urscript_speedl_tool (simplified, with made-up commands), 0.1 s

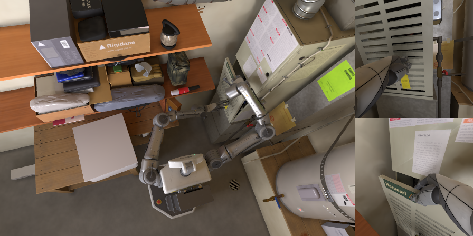R 503 1227 800, -12 83 54, 85 -19 49, 1, tips 21 64 130, 23 86 135, 6 76 135, -12 75 130. L 506 1569 694, 69 70 -20, -64 46 -61, 39, tips 30 -104 101, 28 -152 109, 4 -167 108, -19 -156 106. Camera 2460, 8 92 37, 100 -9 0

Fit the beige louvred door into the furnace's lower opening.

right: speedl(in_tool([-0.015, -0.006, 0.020, 0.00, 0.00, 0.00]), a=5)
right: rq_move(255)
right: set_thumb([0.000, 0.000, 0.000])
right: set_index([0.000, 0.000, 0.000])
right: set_middle([0.000, 0.000, 0.000])
right: set_ring([0.000, -0.029, 0.000])
left: speedl(in_tool([-0.004, 0.006, 0.008, 0.00, 0.00, 0.00]), a=5)
left: rq_move(156)
left: set_thumb([0.000, 0.000, 0.000])
left: set_index([0.000, 0.000, 0.000])
left: set_middle([0.001, 0.009, 0.015])
left: set_ring([0.000, 0.000, 0.000])
